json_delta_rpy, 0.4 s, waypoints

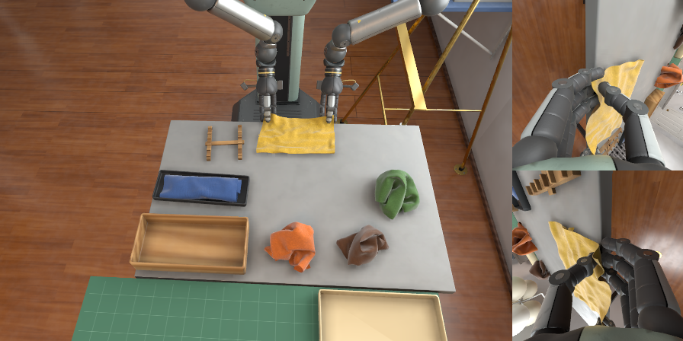R 512 -32 798, 67 5 -74, -75 0 -67, 0, tips 0 -6 145, 23 15 146, 0 12 147, -23 2 147. L 509 191 799, 68 -4 -74, 74 -2 68, 0, tips 0 10 147, 23 0 147, 0 -7 149, -23 0 147. Base. Camera 1435 9 1870, -54 -6 -84, -5 100 -4

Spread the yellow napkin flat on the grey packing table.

{"right": {"thumb": {"thumb_x": 0.0, "thumb_y": 16.5, "thumb_z": -9.0}, "index": {"index_x": 0.0, "index_y": -9.2, "index_z": -3.0}, "middle": {"middle_x": 0.0, "middle_y": -11.8, "middle_z": -3.9}, "ring": {"ring_x": 0.0, "ring_y": -8.1, "ring_z": -4.3}}, "left": {"position": {"x": 0.1, "y": -0.1, "z": 0.2}, "thumb": {"thumb_x": 0.0, "thumb_y": -20.2, "thumb_z": -10.4}, "index": {"index_x": 0.0, "index_y": 9.1, "index_z": -4.6}, "middle": {"middle_x": 0.0, "middle_y": 14.1, "middle_z": -6.3}, "ring": {"ring_x": 0.0, "ring_y": 9.0, "ring_z": -4.6}}, "base": {"forward": 0.1, "left": 0.0, "turn_left": 0.0}}
